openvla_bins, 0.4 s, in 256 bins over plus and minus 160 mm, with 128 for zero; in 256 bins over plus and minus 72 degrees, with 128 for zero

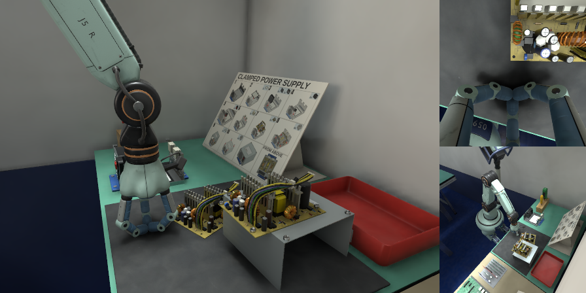R -139 163 557, -1 95 31, 34 30 -89, 2, tips 0 -9 131, 7 4 131, -8 5 132. Base. Camera 330, 1 -95 -31

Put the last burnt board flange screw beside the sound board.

128 113 123 128 128 128 0 128 128 128 128 128 128 128 128 128 128 128 128
